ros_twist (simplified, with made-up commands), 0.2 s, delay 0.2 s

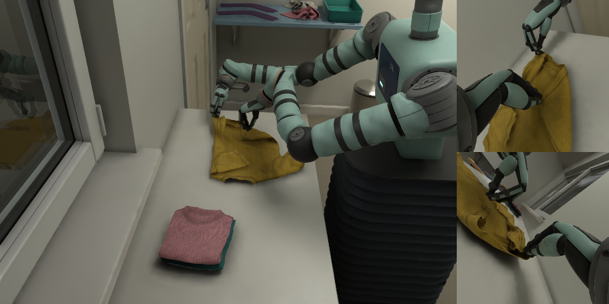R 592 -207 846, 20 54 -82, 13 81 57, 0, tips 11 40 104, 18 37 104, 2 40 106. L 473 -128 850, -2 -3 -100, -100 5 2, 0, tips 12 -36 104, 18 -43 106, 4 -42 106. Base. Camera 451 1002 1542, 7 -81 -58, -100 -9 1

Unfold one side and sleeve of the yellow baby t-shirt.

right_twist: {linear: {x: 0.000, y: 0.000, z: 0.000}, angular: {x: 0.00, y: 0.00, z: 0.00}}
right_gripper: {position: 0.000}
right_thumb: {thumb_x: 0.000, thumb_y: 0.000, thumb_z: 0.000}
right_index: {index_x: 0.000, index_y: 0.000, index_z: 0.000}
right_middle: {middle_x: 0.000, middle_y: 0.000, middle_z: 0.000}
left_twist: {linear: {x: 0.020, y: 0.021, z: -0.017}, angular: {x: 0.07, y: -0.03, z: 0.04}}
left_gripper: {position: 0.007}
left_thumb: {thumb_x: 0.000, thumb_y: 0.041, thumb_z: 0.000}
left_index: {index_x: 0.001, index_y: -0.041, index_z: 0.000}
left_middle: {middle_x: 0.000, middle_y: -0.041, middle_z: 0.000}
cmd_vel: {linear: {x: 0.000, y: 0.000}, angular: {z: 0.00}}
